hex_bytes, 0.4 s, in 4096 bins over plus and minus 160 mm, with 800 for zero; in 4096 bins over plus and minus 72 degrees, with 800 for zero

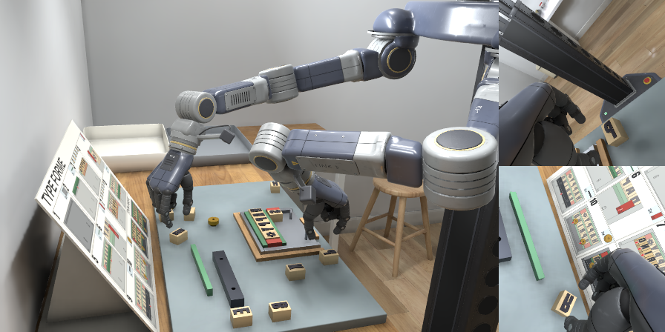R -142 437 864, 8 99 11, -55 14 -83, 24, tips 15 20 124, 15 74 125, 7 43 74, -10 40 66, -21 39 60. L 164 436 808, 3 98 21, -96 9 -28, 24, tips 15 -20 125, 15 -74 125, 6 -43 74, -10 -40 66, -22 -39 59. Base. Camera 518, 1 35 94, 100 -3 0

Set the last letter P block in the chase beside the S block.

80B81480680A7F6807C078008008008008008008008008008008008008008008008CB7DA8088327F17EBBF5800800800800800800800800800800800800800800800800800800
